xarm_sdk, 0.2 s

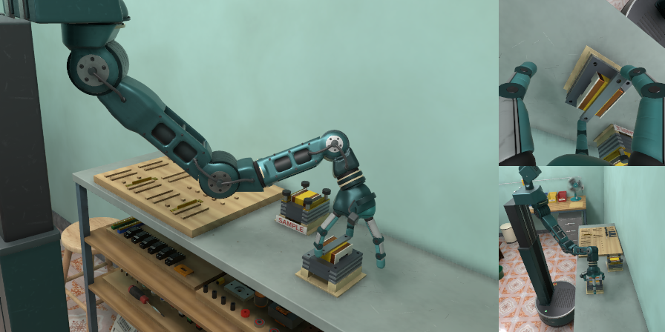R 498 -365 98, 0 -1 -100, -12 99 -1, 138, tips 0 -84 153, 64 37 152, -64 37 152. Base. Camera -315 -943 665, 61 71 -36, 77 -64 5
arm.set_servo_cartesian([498.5, -365.0, 97.8, -179.6, 0.0, -173.2])
arm.set_gripper_position(793)
arm.move_thumb(0.0, -83.8, 152.5)
arm.move_index(63.9, 36.9, 152.4)
arm.move_middle(-64.3, 37.1, 152.1)
base.move(0.0, 0.0, 0.0)

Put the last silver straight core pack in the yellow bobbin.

arm.set_servo_cartesian([498.4, -365.0, 97.9, -179.6, 0.0, -173.2])
arm.set_gripper_position(704)
arm.move_thumb(0.0, -83.9, 152.4)
arm.move_index(57.8, 33.9, 152.3)
arm.move_middle(-56.2, 33.1, 153.0)
